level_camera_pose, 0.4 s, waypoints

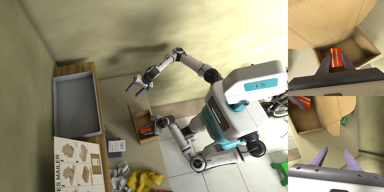R -61 1259 698, -56 82 -12, -83 -55 13, 70. L 40 1398 468, -55 84 3, 5 0 100, 44. Base. Camera 2235, 2 88 47, 100 -2 0
R485815424444582488417445513070 L510849367445584503505500600044 B500500500

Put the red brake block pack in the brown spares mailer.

L509858367445584503505500600042
